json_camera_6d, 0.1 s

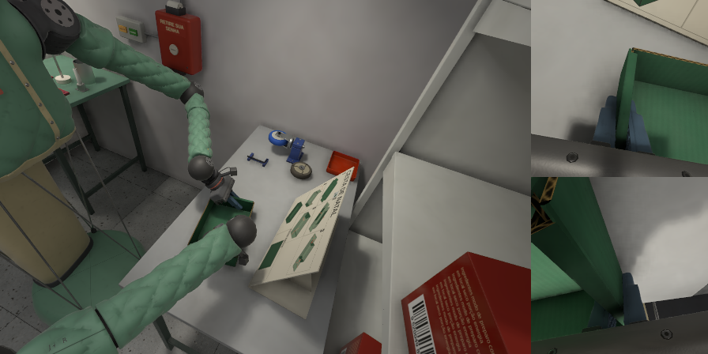R -206 242 794, -67 46 58, -19 65 -73, 9. L -101 107 960, 59 66 46, -20 67 -71, 9. Base. Camera 774, 14 -71 -69
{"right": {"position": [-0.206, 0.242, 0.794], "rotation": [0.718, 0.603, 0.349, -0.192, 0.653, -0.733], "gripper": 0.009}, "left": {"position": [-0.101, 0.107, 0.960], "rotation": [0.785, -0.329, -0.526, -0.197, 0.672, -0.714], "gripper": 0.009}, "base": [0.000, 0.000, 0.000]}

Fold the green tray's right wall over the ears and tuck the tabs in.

{"right": {"position": [-0.207, 0.241, 0.794], "rotation": [0.647, 0.651, 0.396, -0.188, 0.640, -0.745], "gripper": 0.007}, "left": {"position": [-0.102, 0.115, 0.966], "rotation": [0.770, -0.339, -0.540, -0.197, 0.679, -0.707], "gripper": 0.006}, "base": [0.000, 0.000, 0.000]}
